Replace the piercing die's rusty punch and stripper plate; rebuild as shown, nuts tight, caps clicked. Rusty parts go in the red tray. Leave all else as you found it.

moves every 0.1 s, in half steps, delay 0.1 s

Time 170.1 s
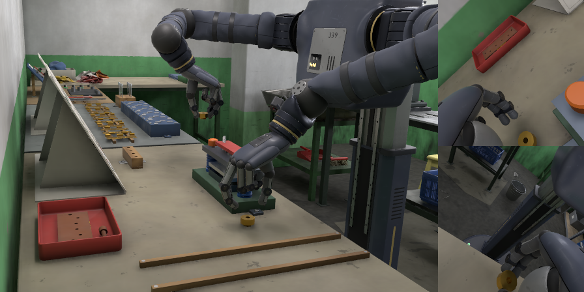C514 R495553562500600505594498534019t514529624i524563626m506563625r490543556l478542551e475494624 L520579463500600500596500529041t515481624i524425625m507425625r490460566l478461559e604498426

L501528502t500502500i500499500m500500501r500500501l500500501
L500526500i500499500
L500522500t500505501
L502512499
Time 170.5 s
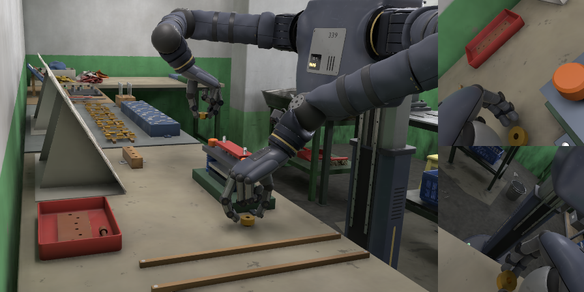C514 R495553562500600505594498534019t514529624i524563626m506563625r490543556l478542551e475494624 L521586463501600500596499528037t515479624i524426625m507426625r490460566l478461560e602501426

hold
hold
hold
R509498482 L500500500t500494500i500504500m500506499
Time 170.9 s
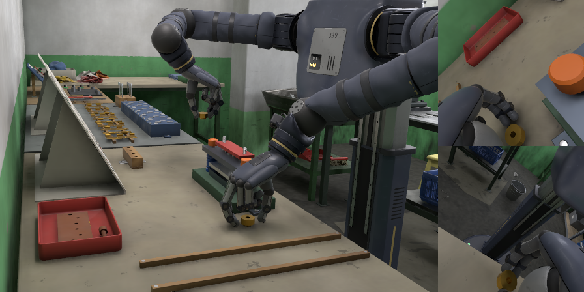C514 R495553562500600505594498534019t514529624i524563626m506563625r490543556l478542551e475494624 L521587463501600500596500528040t515481624i524426625m507426626r490460566l478461560e602502427

R518494459497500499500 L500502500
R527490433e494494441 Lt500495500i500504500m500506500
R535490413497500499500e495490416 Lt500496500i500504500m500504500
R539490402496500501500e500494408 L502500499t500496500i500504500m500505500
